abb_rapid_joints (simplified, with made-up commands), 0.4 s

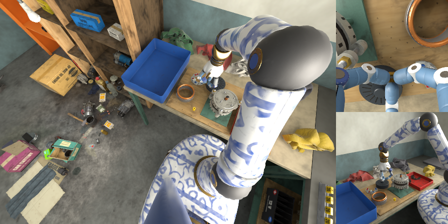R joints -32 26 -8 102 5 53 -29, 472 196 134, -1 -1 -100, 63 77 -1, 7, tips 0 -12 132, 10 5 133, -10 6 132. Torso joints 510. Base. Camera -8 179 711, 35 19 -92, 48 -88 0
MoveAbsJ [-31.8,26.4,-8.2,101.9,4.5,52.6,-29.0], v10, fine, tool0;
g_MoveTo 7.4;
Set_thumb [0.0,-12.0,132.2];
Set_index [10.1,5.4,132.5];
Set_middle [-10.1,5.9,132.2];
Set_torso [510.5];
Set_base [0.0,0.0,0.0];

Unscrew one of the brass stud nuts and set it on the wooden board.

MoveAbsJ [-39.2,35.0,-17.7,102.4,14.6,45.2,7.0], v200, fine, tool0;
g_MoveTo 0.0;
Set_thumb [0.0,-7.0,128.3];
Set_index [4.2,2.4,128.6];
Set_middle [-4.0,1.0,127.2];
Set_base [-0.1,-0.2,0.0];
